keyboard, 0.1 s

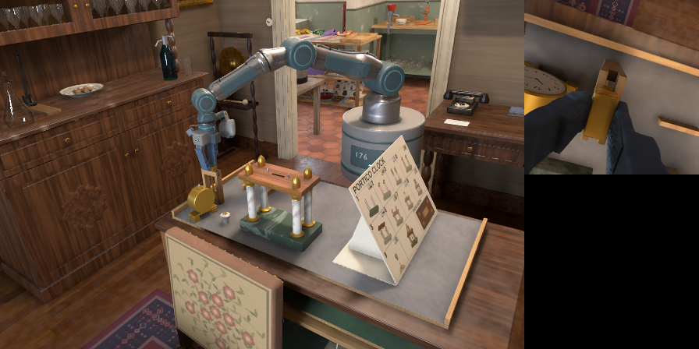R -224 634 1339, 0 100 0, 57 -1 82, 21. Base. Camera 796, -3 45 89, 100 6 0

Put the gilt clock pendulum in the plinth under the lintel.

> r8 x21
